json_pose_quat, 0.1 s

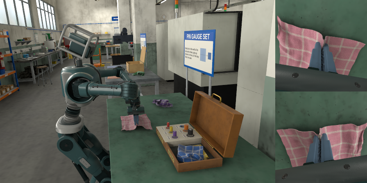R 372 -118 51, 1 1 -100, -100 -2 -1, 3. L 379 114 51, 0 2 -100, 100 0 0, 3. Base. Camera 208 -1462 634, 13 96 -26, 99 -15 -5
{"right": {"position": [0.372, -0.118, 0.051], "rotation": [0.006, -0.714, 0.700, 0.000], "gripper": 0.003}, "left": {"position": [0.379, 0.114, 0.051], "rotation": [0.006, -0.708, -0.706, -0.005], "gripper": 0.003}, "base": [0.000, 0.000, 0.000]}

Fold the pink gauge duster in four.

{"right": {"position": [0.377, -0.119, 0.074], "rotation": [0.005, -0.714, 0.700, 0.000], "gripper": 0.006}, "left": {"position": [0.384, 0.115, 0.074], "rotation": [0.007, -0.708, -0.706, -0.006], "gripper": 0.005}}
